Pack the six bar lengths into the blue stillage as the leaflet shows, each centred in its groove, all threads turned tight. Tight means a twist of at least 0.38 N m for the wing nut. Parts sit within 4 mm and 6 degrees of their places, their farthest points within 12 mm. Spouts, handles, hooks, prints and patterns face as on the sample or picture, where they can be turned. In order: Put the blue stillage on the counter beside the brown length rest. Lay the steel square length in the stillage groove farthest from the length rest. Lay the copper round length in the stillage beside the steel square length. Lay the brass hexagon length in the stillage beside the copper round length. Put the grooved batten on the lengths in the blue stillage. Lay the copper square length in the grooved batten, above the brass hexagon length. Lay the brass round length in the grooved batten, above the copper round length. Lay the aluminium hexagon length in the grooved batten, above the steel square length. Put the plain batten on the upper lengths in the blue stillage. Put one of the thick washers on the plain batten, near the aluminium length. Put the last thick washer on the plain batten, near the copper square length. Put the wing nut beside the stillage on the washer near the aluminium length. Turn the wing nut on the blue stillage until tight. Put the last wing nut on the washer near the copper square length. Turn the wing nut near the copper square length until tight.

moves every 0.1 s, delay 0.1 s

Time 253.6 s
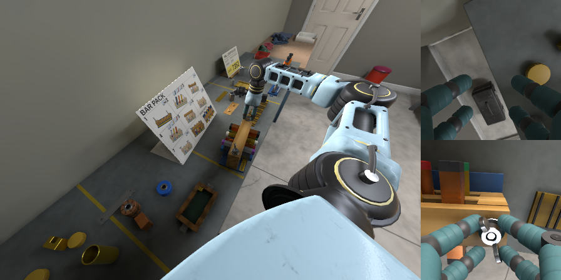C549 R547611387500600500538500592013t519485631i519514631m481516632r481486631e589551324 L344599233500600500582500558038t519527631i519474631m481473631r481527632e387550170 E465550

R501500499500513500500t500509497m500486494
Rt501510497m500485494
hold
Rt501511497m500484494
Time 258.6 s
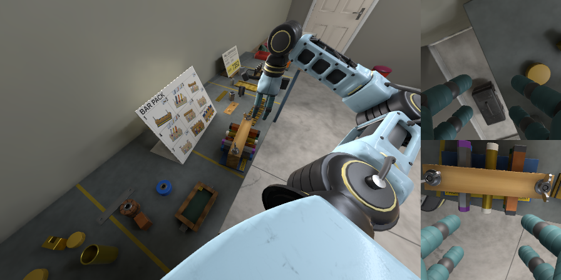C549 R546581360500600500533500595059t519462631i519538631m481538631r481462631e600550311 L344598234500600500582500558038t519527631i519474631m481473631r481527632e387550171 E465550

hold
hold
hold
hold
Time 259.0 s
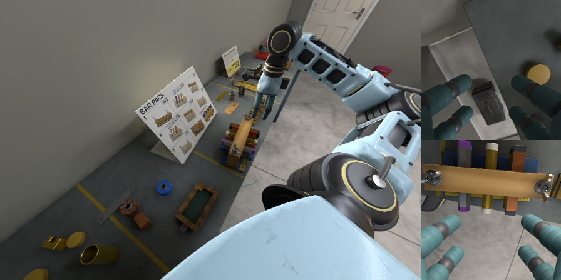C549 R546581360500600500532500595059t519462631i519538631m481538631r481462631e600550311 L344598234500600500582500558038t519527631i519474631m481473631r481527632e387550171 E465550

done
